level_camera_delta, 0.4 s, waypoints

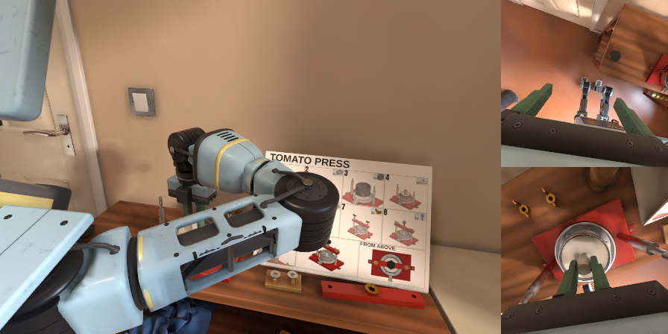R -130 379 572, 2 100 4, 93 0 -37, 23. L -615 133 572, 0 100 0, 99 0 -12, 110. Base. Camera 484, 1 36 93, 100 -4 0

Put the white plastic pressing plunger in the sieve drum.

R500538500500501499477 L500500500 B500500500
